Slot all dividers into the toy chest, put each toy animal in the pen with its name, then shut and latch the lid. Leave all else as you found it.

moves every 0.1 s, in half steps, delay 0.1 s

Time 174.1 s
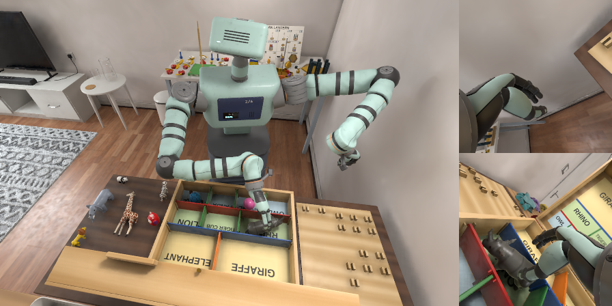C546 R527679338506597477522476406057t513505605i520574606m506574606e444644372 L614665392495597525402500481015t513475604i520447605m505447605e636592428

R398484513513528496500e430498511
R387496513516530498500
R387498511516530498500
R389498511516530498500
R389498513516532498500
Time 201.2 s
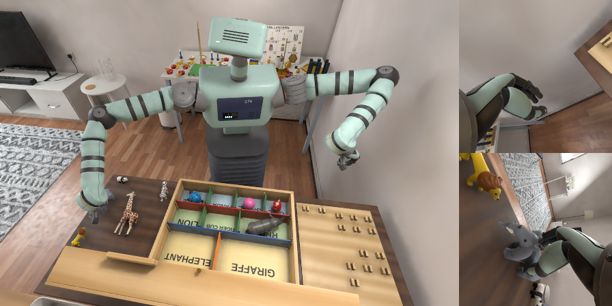C546 R363694367508589545402500518032t513516605i519559605m505562605e382616409 L613665392495597525402500481015t513475604i520447605m505447605e636592428

R502428501
R504410501t501517496i500492498m500491497
R513402496500494500500t501519495m500490497
R528406488502488499500t501521495i499490498m500489497
R552438477502478499500
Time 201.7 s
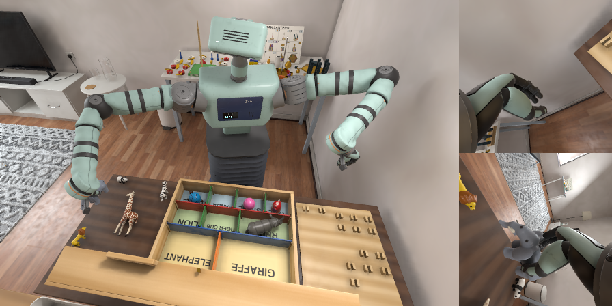C546 R364674366507589544401500516032t513516604i520559605m505562605e381607413 L613665392495597525402500481015t513475604i520447605m505447605e636592428

R575472464500468500500
R584490459500464500500t501521494m500489496
R586494459502466499500
R587496461502466499500
R585496463500464500500
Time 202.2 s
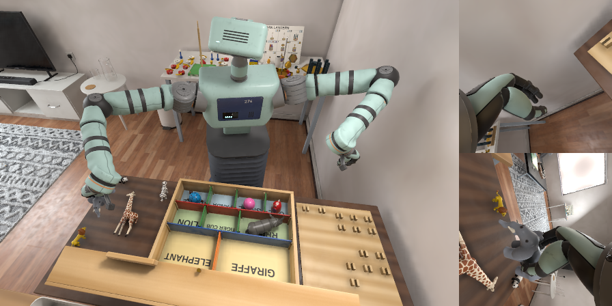C546 R383666356494589545401500488031t513516604i520559605m505561605e384605408 L613665392495597525402500481015t513475604i520447605m505447605e636592428

R585496463500464500500
R585496461499464498500
R585498461499464498500e533500455
R585498463499464498500e540496451
R583496464500466500500
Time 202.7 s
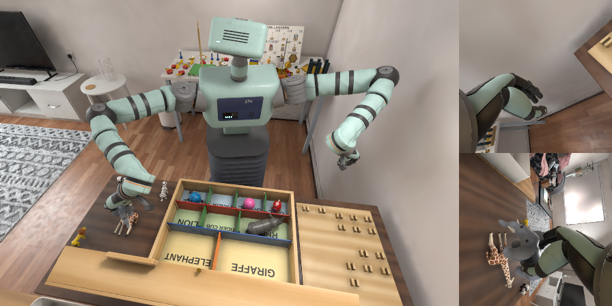C546 R406666345479589541411500454031t513516604i520559605m505561605e391607396 L613665392495597525402500481015t513475604i520447605m505447605e636592428

R583496464500466500500
R583496462499464498500
R583496464499464498500
R581496464498464499500
R583496464498464499500
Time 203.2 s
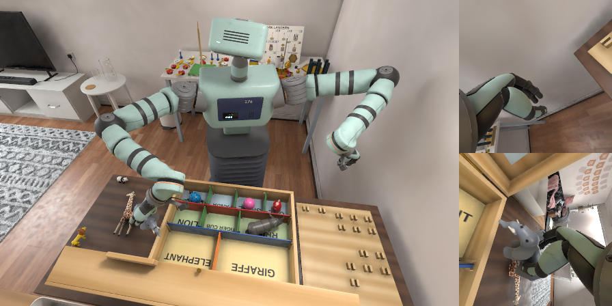C546 R427666335468589533429500429031t513516604i520559605m505561605e403609384 L613665392495597525402500481015t513475604i520447605m505447605e636593428

R583498464500464500500e547536468
R581498462500464500500t500521495
R579504465499466498500
R572514469498468499500
R550534478498476499500
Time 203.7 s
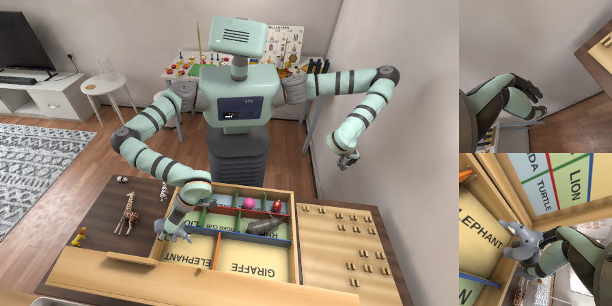C546 R450666323458589520457501410031t513516604i520558605m505561605e416617375 L613665392495597525402500481015t513475604i520447605m505447605e636592428

R524556489499486498500
R508568498e511560503
R499570502e508560506
R495562504498500501500
R497550503
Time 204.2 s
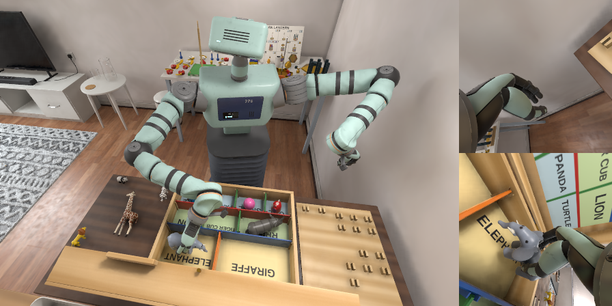C546 R460681318457589514472501404031t513516604i520558605m505561605e422630374 L613665392495597525402500481015t513475604i520447605m505447605e636592428

R499536502
R499524502
R497510503
hold
R499498502
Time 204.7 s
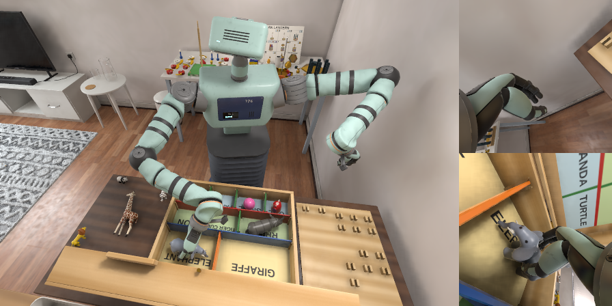C546 R460691318456589513472500404031t513516604i520558605m505561605e423636375 L613665392495597525402500481015t513475604i520447605m505447605e636592428

hold
R499496502
hold
R497496503
R497496503
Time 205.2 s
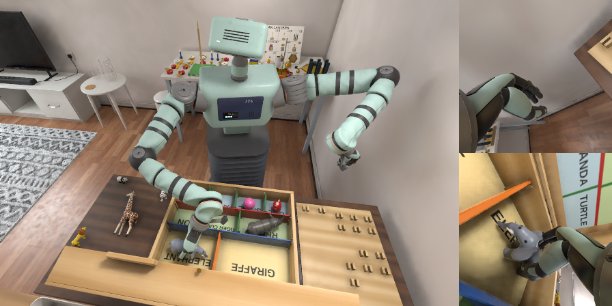C546 R460691318456589513472500404031t513516604i520558605m505561605e423636375 L613665392495597525402500481015t513475604i520447605m505447605e636592428

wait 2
R499496502t500511498i499496499m500495499
Rt500501500i500499500m500499500
Rt500499500i500501500m500501500
Rt500499500i500502500m500502500
Rt500499500i500502500m500502500
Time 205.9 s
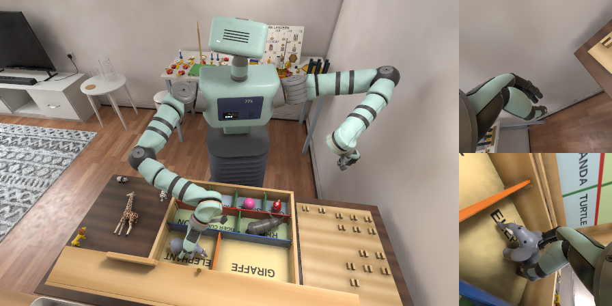C546 R459691319456589513472500404035t513514605i520560605m505562605e422636375 L613665392495597525402500481015t513475604i520447605m505447605e636592428

Rt500498500i500503500m500503500
Rt500494500i500509500m500506500
Rt500496500i500509500m500505500
Ri500506500
Ri500501500
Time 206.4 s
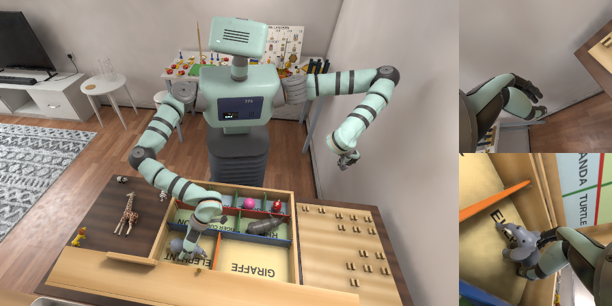C546 R459691319456589513472500404047t513509605i520569606m506569605e422636375 L613665392495597525402500481015t513475604i520447605m505447605e636592428

R499486502
R499466502
R497446503t500502500m500499500
R495432504500502500500t500507500i500497500m500497500
R478434504498510499500t500502500i500498500
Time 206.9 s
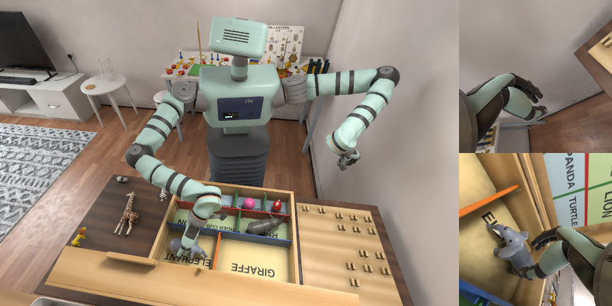C546 R459685319456589513472500404047t513509605i520569606m506569605e421633374 L613665392495597525402500481015t513475604i520447605m505447605e636592428

R452450507495522495500t500505499i500497499m500497499
R432470509493530496500t500499500i500499500m500499500
R426486509491532496500t500499500
R424494509491532496500
R424498511490532494500
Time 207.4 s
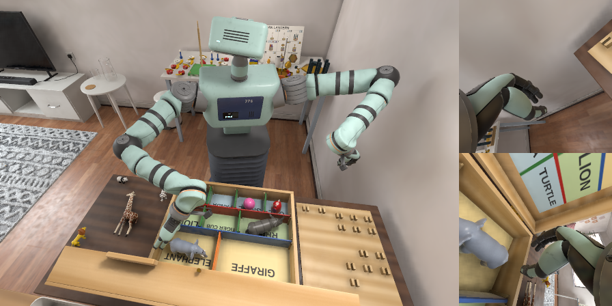C546 R446674320462591516453496412041t513513604i520566605m506566605e412625377 L613665392495597525402500481015t513475604i520447605m505447605e636592428

R424498511490534494500
R426496511491534496500
R426496511491532496500
R424496511491532496500
R424496511491534496500
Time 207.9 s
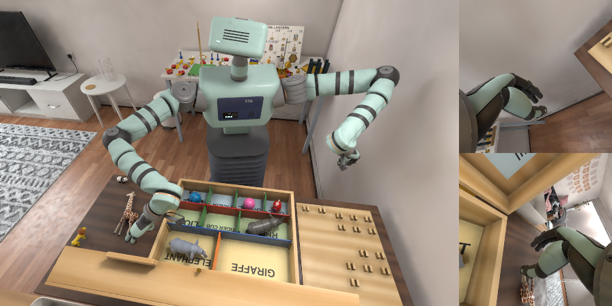C546 R423674323473595517425491434041t513512604i520566606m506566605e402622384 L613665392495597525402500481015t513475604i520447605m505447605e636592428

R426496511491532496500
R426496511490532494500
R426496511490532494500
R426496511491532496500
R424498511491532496500
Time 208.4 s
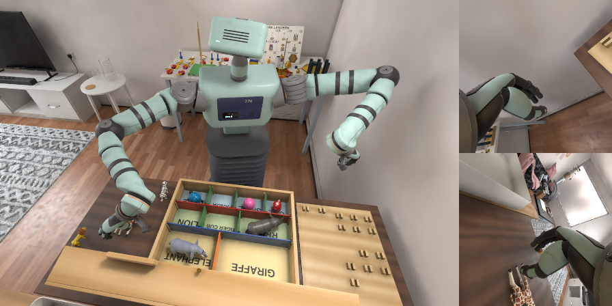C546 R405674325482597516409490459041t513512604i520566606m506566605e395619391 L613665392495597525402500481015t513475604i520447605m505447605e636592428

R424496511491534496500
R427496513491534496500
R427496513489532497500
R427496513489532497500
R427496513490532494500
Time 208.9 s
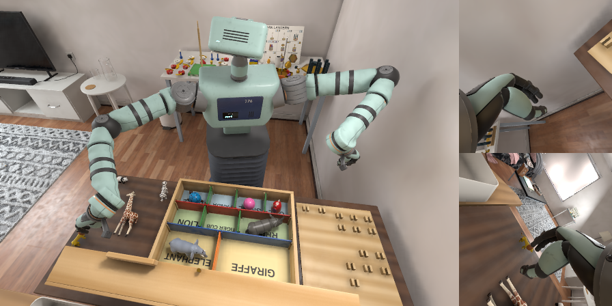C546 R384674328491599511401492491041t513512604i520566606m506566605e390618396 L613665392495597525402500481015t513475604i520447605m505447605e636592428

R429498512490532494500
R426498511491532496500
R426502511491532496500
R435520512491528498500
R449544510491522498500
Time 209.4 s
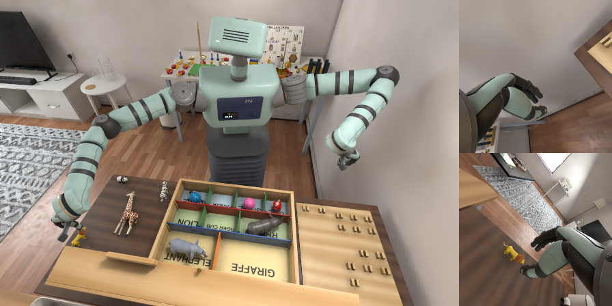C546 R362675330499600503403498525041t513512604i520566606m506566605e389619398 L613665392495597525402500481015t513475604i520447605m505447605e636592428

R467552507494516500500
R485546504
R498528501
R502510501
hold
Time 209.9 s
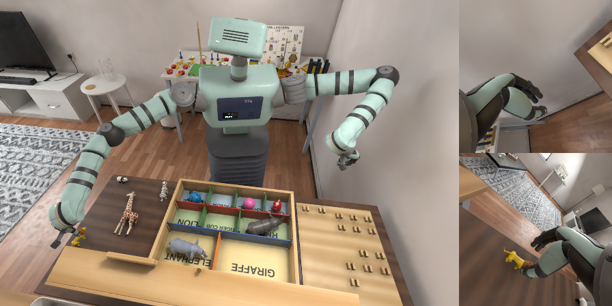C546 R355687331500600500406500535041t513512604i520566606m506566605e391626395 L613665392495597525402500481015t513475604i520447605m505447605e636592428

hold
hold
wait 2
R505496503
hold
hold
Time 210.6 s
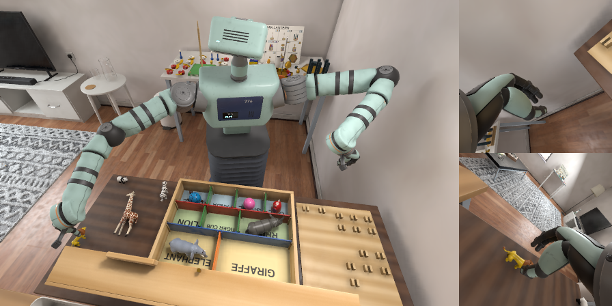C546 R355687331500600500406500534041t513512604i520566606m506566605e391626395 L613665392495597525402500481015t513475604i520447605m505447605e636592428

hold
R500518500
R501538498499502498500t500503500i500497500m500497500
R501542498t500505500i500495500m500495500
R500536500i500495500
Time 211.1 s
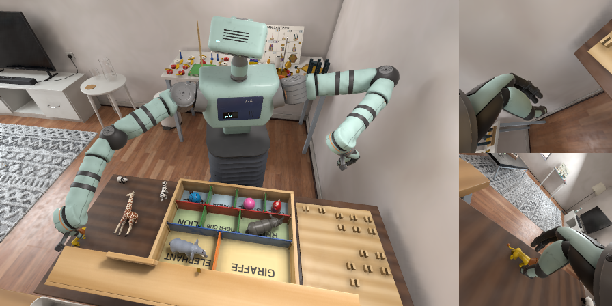C546 R356693330501600500406501535039t513513604i520565606m505564605e393628394 L613665392495597525402500481015t513475604i520447605m505447605e636592428

R501520502i500498500m500498500
Rt501508499i500496499m500496499
Rt500501500i500498500m500499500
Rt500505499i500496499m500497499
Rt499500500i500499500m500498500
Rt500503500i500496500m500496500
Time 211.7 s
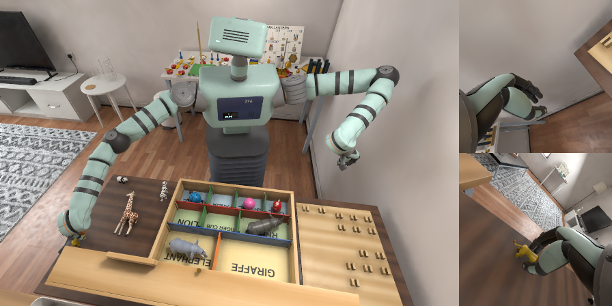C546 R356697330500600500406501535027t513520604i520559605m505559605e395632392 L613665392495597525402500481015t513475604i520447605m505447605e636592428

Rt500503501m500496501
Ri500496500m500496500
Rt500504500i500496500m500495500
Rt500505500i500496500m500495500
Rt500505500i500496500m500495500
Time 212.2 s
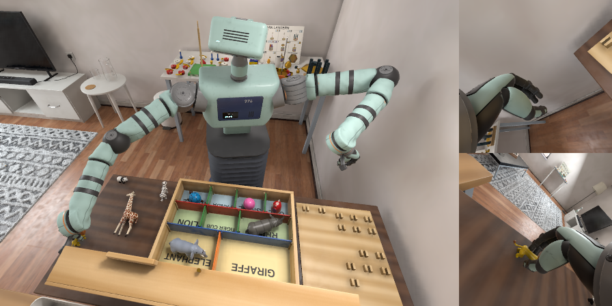C546 R356697330500600500406501535017t513524605i520554605m505554605e395632392 L613665392495597525402500481015t513475604i520447605m505447605e636592428

Rt500505500i500496500m500495500
Rt500499500i500495500m500500499
Rt500503499i500499500m500498499
Rt500510497i499498499m500496498
Rt501516495i499496498m499493498
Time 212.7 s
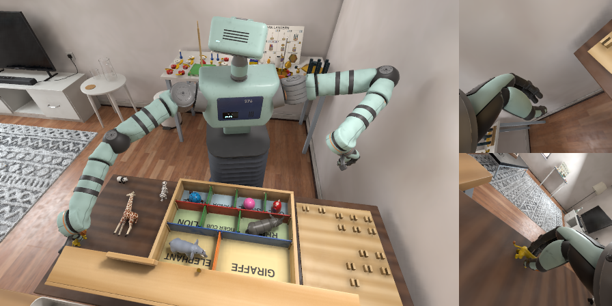C546 R356697330500600500406500535012t513526605i520549606m506550605e395632392 L613665392495597525402500481015t513475604i520447605m505447605e636592428

Rt501517494i499494497m499492497
hold
Ri499493498
Rt501515495
hold
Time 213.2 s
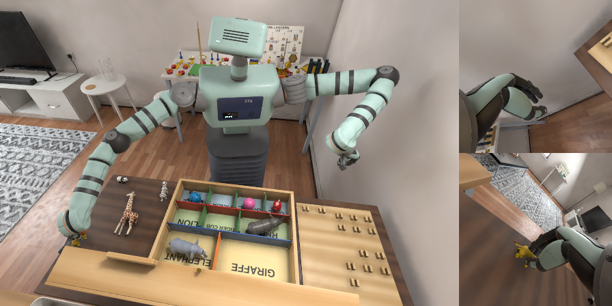C546 R356697330500600500406500535009t513529604i520550605m505550605e395632392 L613665392495597525402500481015t513475604i520447605m505447605e636592428

hold
R501476504
R501452504
R501430504
R503412503500498500500
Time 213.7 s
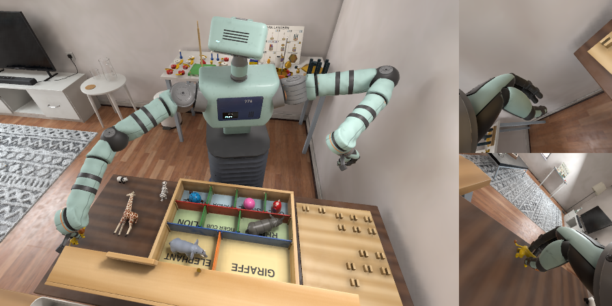C546 R356692330500600500406500535009t513529604i520550605m505550605e393629394 L613665392495597525402500481015t513475604i520447605m505447605e636592428

R509402504500494500500
R518408505502488499500
R534438509502478499500
R547472512500468500500
R551492512500464500500e480474533
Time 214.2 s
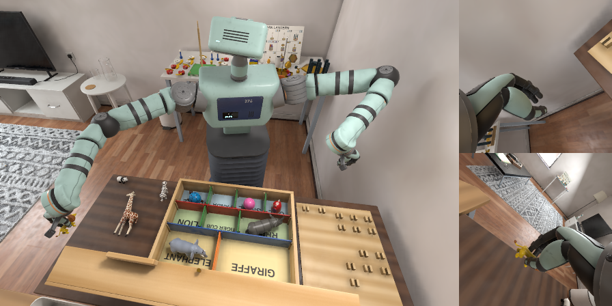C546 R360671331500600500403500525009t513529604i520550605m505550605e387617400 L613665392495597525402500481015t513475604i520447605m505447605e636592428

R551498512501464498500e485480527
R553498512501466498500
R553498512499466498500
R552498514499464498500
R552498514502464499500
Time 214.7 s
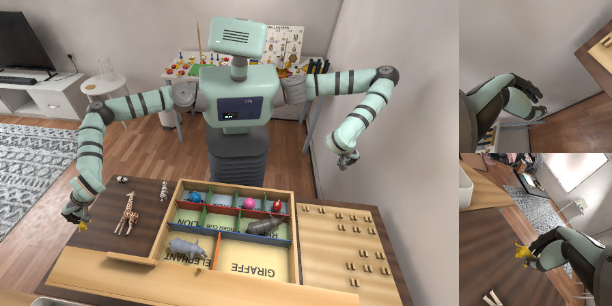C546 R373670334500600500400500495009t513529604i520550605m505550605e382612409 L613665392495597525402500481015t513475604i520447605m505447605e636592428

R553498512502464499500
R551498512499464498500
R551496512499464498500
R551496512501464498500
R551498512502466499500
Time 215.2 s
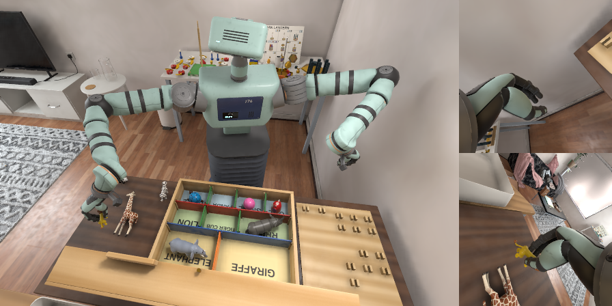C546 R388670337500600500409500458009t513529604i520550605m505550605e380609415 L613665392495597525402500481015t513475604i520447605m505447605e636592428

R551498512500466500500
R551498512499464498500
R551496512499464498500
R549496513499464498500
R549496511500466500500
